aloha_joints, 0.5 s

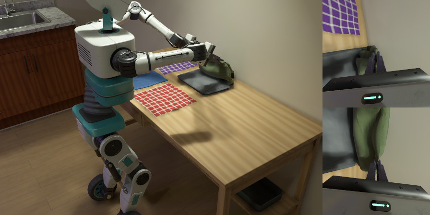R joints 95 21 -110 84 34 -55 1, 719 -85 968, 85 3 -53, 53 1 85, 6. L joints 106 9 -128 81 -134 61 14, 715 112 967, 83 19 -52, 53 1 85, 6. Torso joints 349. Base. Camera -517 -1447 1771, 44 73 -53, 85 -53 -2
[1.854, 0.165, -2.242, 1.412, -2.343, 1.058, 0.241, 0.05, 1.661, 0.369, -1.923, 1.472, 0.592, -0.956, 0.010, 0.05, 0.349, 0.000, 0.000, 0.000]

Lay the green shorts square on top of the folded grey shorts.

[1.831, 0.170, -2.276, 1.525, -2.419, 1.121, 0.370, 0.06, 1.615, 0.401, -1.947, 1.583, 0.485, -1.018, 0.115, 0.04, 0.350, 0.000, 0.000, 0.000]
